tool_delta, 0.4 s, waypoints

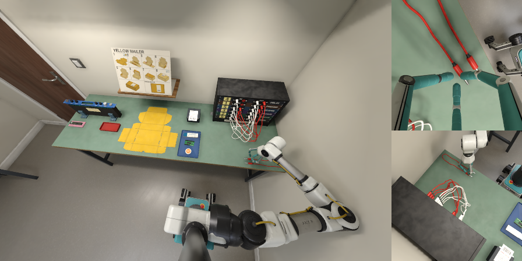R 435 987 338, -10 99 8, -93 -6 -37, 15, tips 0 -13 199, 12 7 199, -12 7 200. Base. Camera 1858, -1 86 51, 100 1 0

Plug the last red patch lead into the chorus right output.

R503488507491502496500i500500500m500500500 B500500500
